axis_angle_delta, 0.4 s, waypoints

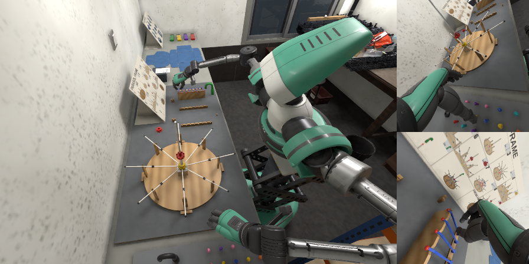R 489 -633 77, 4 -37 -93, 100 -1 5, 4, tips 15 33 124, 16 60 125, 6 44 74, -10 40 66, -21 39 59. L 379 349 177, 0 1 -100, -57 82 1, 96, tips 15 12 123, 21 -106 124, 4 -106 125, -12 -107 122, -28 -104 102. Base. Camera 494 516 826, -8 -68 -73, -99 14 -2

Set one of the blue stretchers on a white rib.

right position: 0.3 -1.3 -2.3; rotation: -0.80 -0.43 -0.41 0.4; gripper: 0.4; thumb: 0.0 0.0 0.0; index: 0.0 0.0 0.0; middle: 0.0 0.0 0.0; ring: 0.0 0.0 0.0; little: 0.0 0.0 0.0
left position: 0.0 0.0 0.0
base: 0.0 0.0 0.0
